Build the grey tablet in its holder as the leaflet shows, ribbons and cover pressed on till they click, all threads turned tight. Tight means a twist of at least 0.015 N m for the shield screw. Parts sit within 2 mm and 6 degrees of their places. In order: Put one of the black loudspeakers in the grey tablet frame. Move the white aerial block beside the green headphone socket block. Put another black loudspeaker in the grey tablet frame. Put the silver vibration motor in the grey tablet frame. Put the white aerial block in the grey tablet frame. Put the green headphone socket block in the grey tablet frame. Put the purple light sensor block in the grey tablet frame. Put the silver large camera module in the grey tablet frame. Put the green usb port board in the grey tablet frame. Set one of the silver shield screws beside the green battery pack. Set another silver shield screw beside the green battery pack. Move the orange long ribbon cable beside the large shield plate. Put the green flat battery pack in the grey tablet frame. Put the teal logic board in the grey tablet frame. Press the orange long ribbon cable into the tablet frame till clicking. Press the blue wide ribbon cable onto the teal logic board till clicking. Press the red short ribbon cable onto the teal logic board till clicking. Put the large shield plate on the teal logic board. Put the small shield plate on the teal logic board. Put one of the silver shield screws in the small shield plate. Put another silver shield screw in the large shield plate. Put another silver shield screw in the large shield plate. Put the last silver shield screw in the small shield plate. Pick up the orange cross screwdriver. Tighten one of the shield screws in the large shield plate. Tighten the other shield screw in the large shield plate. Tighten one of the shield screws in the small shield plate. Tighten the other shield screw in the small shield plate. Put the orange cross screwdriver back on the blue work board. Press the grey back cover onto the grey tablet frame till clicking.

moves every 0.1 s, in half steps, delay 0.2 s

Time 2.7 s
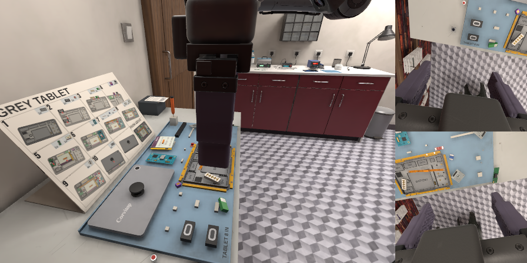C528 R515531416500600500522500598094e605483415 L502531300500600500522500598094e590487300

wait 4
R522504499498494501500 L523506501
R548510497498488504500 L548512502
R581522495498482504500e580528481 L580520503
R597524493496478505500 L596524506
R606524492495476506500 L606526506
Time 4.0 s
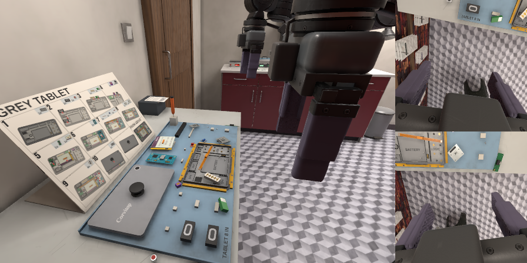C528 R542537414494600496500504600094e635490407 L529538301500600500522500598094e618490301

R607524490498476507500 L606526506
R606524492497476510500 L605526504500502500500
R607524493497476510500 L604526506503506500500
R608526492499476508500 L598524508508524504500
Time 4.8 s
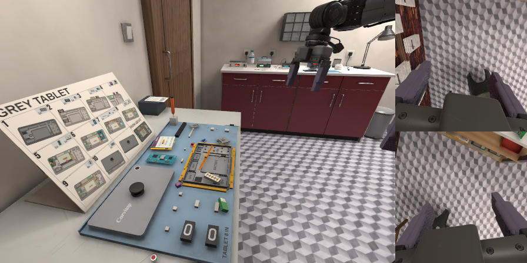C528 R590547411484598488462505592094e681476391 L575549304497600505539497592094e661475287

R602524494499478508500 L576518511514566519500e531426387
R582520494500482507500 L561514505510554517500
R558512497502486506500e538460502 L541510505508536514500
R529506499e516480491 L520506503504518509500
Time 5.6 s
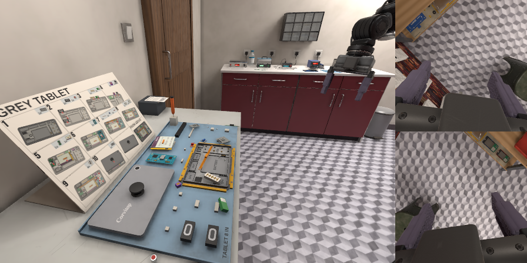C528 R621554409478596484440500580094e704457393 L598554307487596525589500546094e672455259

B506499502
B517497505
B530495508
B541494511
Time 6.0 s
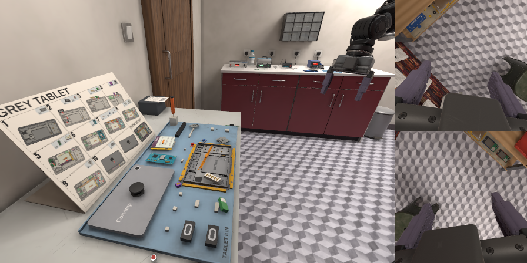C528 R620555409478596484439500580094e703457393 L597555307487596524589500546094e672455259

B549493513
B556492515
B561491517
B563491517
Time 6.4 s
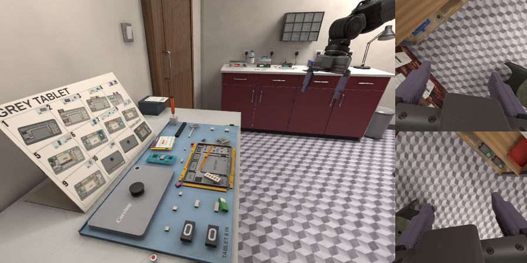C528 R602554414479596483437500578094e686457401 L583555312486596524587500549094e659455266

B562491517
B559492516
B554493515
B547493513
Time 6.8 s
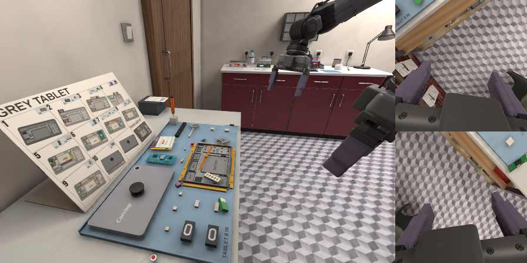C528 R573554422479596482433500574094e658457413 L558555319485596523585500553094e637455277

B537494510
B526496507
B514498504
hold
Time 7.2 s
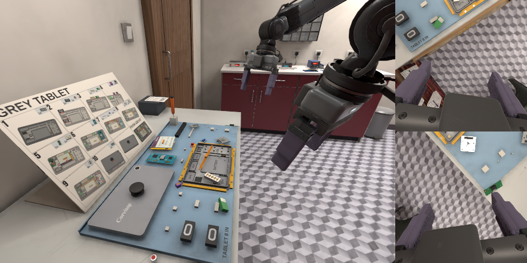C528 R550554427480596481430500572094e635457422 L539555323484596523582500557094e620455285

hold
hold
hold
hold
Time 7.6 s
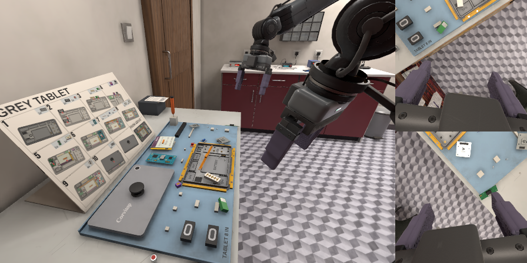C528 R546554428481596481430500571094e631457423 L537555324484596523582500557094e617455286

hold
R500504500 L500504500
R500516500e500516500 L500516500e500516500
R500532500e500534500 L500532500e500534500
R500544500e500544500 L500544500e500544500
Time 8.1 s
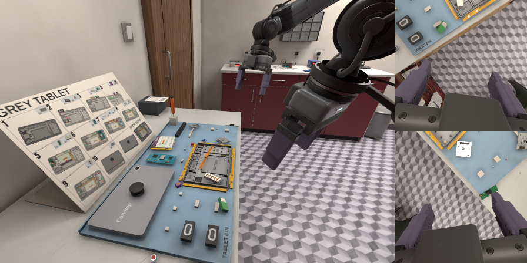C528 R546555428480596481430500571094e631457423 L537555324484596523582500557094e617456286

R500548500e498544501 L500548500e498544501
R500546500e498542501 L500546500e498542501
R500538500e500538500 L500538500e500538500
R500522500e504530498 L500522500e504528498
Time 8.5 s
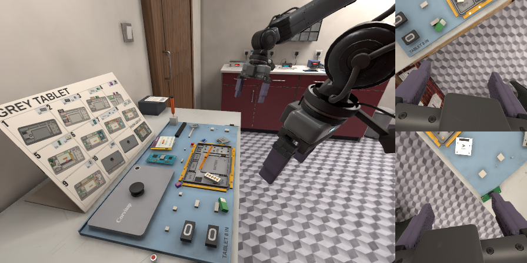C528 R546564428480596481430500571094e631466423 L537564324484596523582500557094e617464286

hold
hold
hold
hold
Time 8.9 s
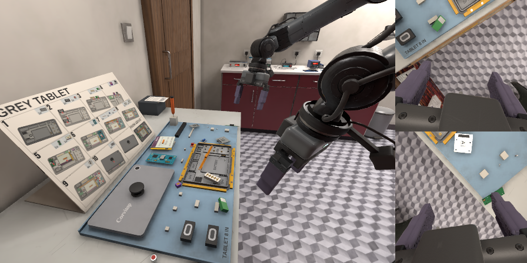C528 R546569428480596481430500571094e631472423 L537569324484596523582500557094e618470286

R500500500 L500500500
E508501
E532502
E561504
E581505
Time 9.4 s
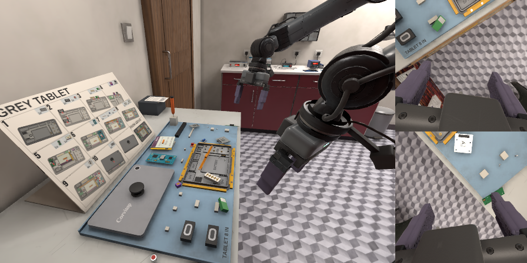C528 R546569428480596481430500571094e631472423 L537569324484596523582500557094e617470286

E581505
E559504
hold
hold
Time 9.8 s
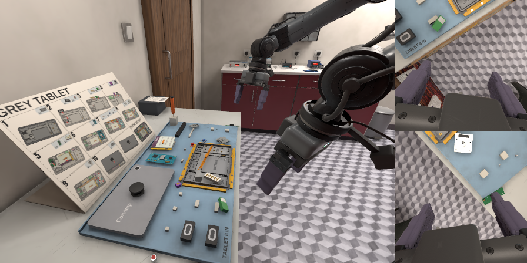C528 R546569428480596481430500571094e631472423 L537569324484596523582500557094e617470286

hold
hold
hold
hold
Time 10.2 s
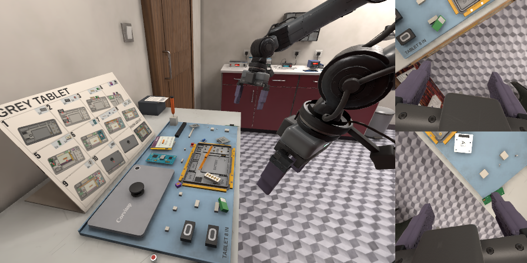C528 R546569428480596481430500571094e631472423 L537569324484596523582500557094e617470286

L477512492494516501460
L450524482486532501460
L421536475480550500460
L409546468476564496500
L396548461475570494500e365578476
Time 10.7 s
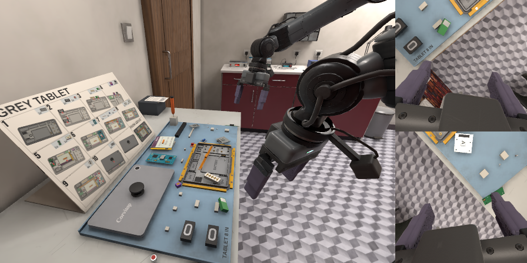C528 R546569428480596481430500571094e631472423 L530573321487597518590504543094e612475283

L400546463477568494500e366564488
L419538471481556494500e389544494
L442526479488540495500
L469512489494522497460
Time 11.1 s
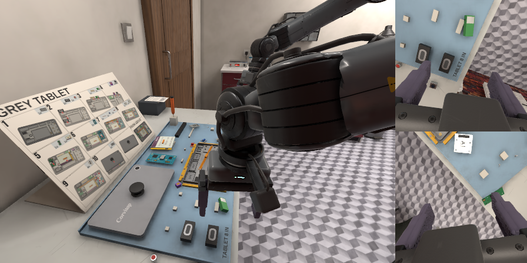C528 R546569428480596481430500571094e631472423 L508583314497600504600504492090e583491277

L492504497498506498465
L500500500500500500500
L502500500
hold
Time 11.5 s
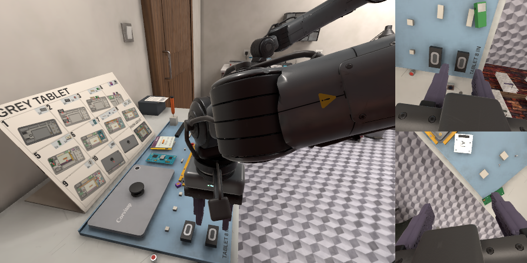C528 R546569428480596481430500571094e631472423 L502586311500600500597500478034e572495277

hold
hold
hold
L500514500
L500530500498500500500
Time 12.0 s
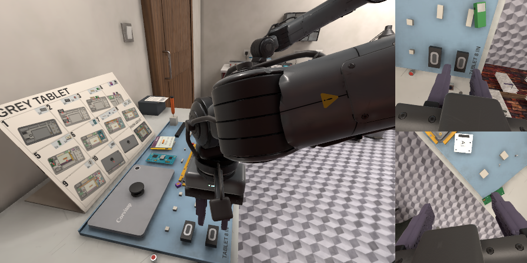C528 R546569428480596481430500571094e631472423 L502586311499600500598501478033e572495276

L498540502
L498540502
L498532500
L500520498
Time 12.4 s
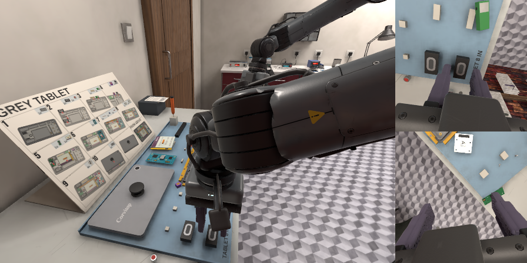C528 R546569428480596481430500571094e631472423 L502593312499600500598500478033e570495275

hold
L500502500
L502500500500500498496
hold
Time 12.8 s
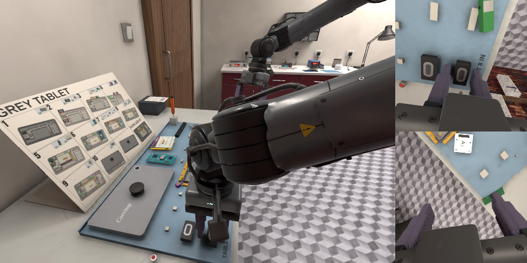C528 R546569428480596481430500571094e631472423 L502596311499600500598501478033e567495275

hold
L498500500500500500496
hold
L500500500500500500496
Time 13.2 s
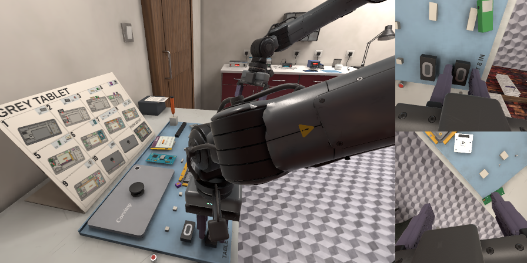C528 R546569428480596481430500571094e631472423 L502596311500600499597500478025e567495275

hold
L500500500500500500496
L500500500
hold
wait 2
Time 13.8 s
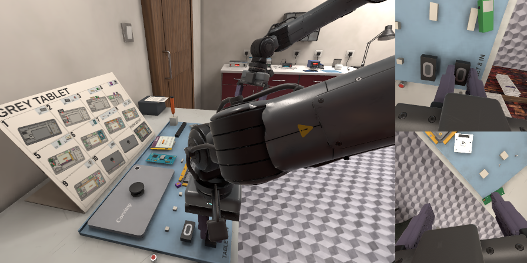C528 R546569428480596481430500571094e631472423 L502596311500600499597500478022e567495276

L500484500
L500470502
L497472510
L494480525
L485486554
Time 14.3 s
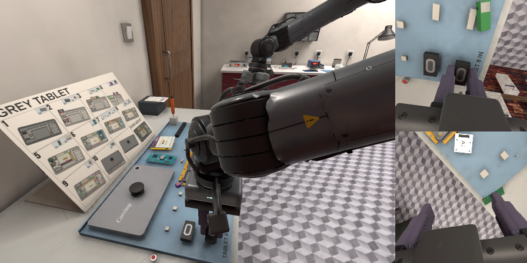C528 R546569428480596481430500571094e631472423 L502592312500600499597500478022e569495275

L479490580
L474494597
L473498601
L473500601
